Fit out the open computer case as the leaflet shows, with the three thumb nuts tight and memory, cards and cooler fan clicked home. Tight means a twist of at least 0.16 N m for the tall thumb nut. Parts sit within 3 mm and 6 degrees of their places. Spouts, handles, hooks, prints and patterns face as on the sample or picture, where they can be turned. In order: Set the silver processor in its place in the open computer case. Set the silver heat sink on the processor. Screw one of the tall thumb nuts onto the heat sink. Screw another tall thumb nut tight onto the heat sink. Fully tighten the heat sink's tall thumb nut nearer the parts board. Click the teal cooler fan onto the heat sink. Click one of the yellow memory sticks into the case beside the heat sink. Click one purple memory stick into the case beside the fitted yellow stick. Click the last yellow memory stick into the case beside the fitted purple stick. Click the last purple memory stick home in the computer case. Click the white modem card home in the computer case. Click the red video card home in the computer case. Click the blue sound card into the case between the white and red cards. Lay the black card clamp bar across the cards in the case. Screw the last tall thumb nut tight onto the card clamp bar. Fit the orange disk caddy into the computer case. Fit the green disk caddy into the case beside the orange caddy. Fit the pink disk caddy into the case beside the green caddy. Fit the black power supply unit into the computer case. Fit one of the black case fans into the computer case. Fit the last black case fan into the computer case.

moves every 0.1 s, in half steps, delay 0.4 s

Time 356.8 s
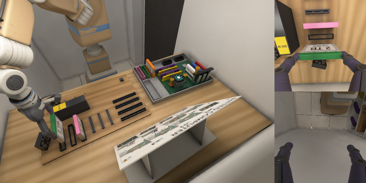C550 R287555504500600500545500411126t500426646i500574647e332496538 L418611313500600499545499411092t500555646i500446647e422513372

L577532572500502498500e564488518
L572540569e571500514
L572550567501502498500e576512507
L564552561502504500500e559518498
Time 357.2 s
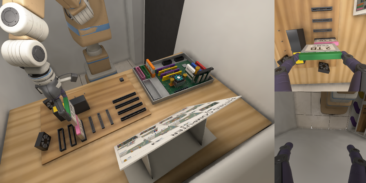C550 R287555504500600500545500411126t500426646i500574647e332496538 L434606327499600499544500410092t500555646i500446647e434503381

L551546550
L537534536
L519516520
L506500509
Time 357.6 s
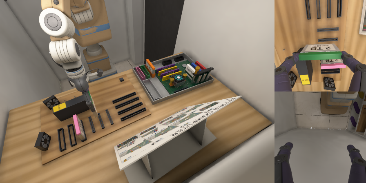C550 R287555504500600500545500411126t500426646i500574647e332496537 L449616341500600499543500410092t500555646i500446647e450504383

hold
hold
hold
hold
